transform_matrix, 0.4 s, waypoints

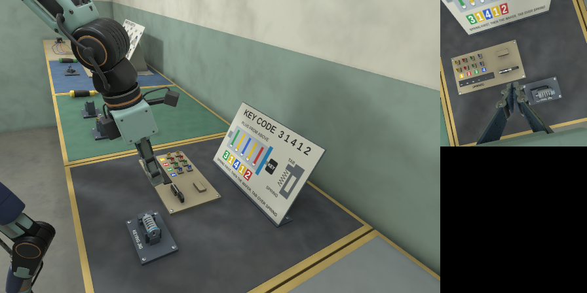R 600 -66 90, 23 13 -96, 49 -87 0, 2. Camera 698 -536 437, 7 87 -49, 100 -3 9
matrix: 0.839 0.492 0.232 0.600 0.475 -0.871 0.127 -0.066 0.264 0.004 -0.964 0.090; gripper: 0.002

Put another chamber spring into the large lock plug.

matrix: 0.840 0.491 0.231 0.600 0.474 -0.871 0.125 -0.137 0.263 0.004 -0.965 0.090; gripper: 0.000
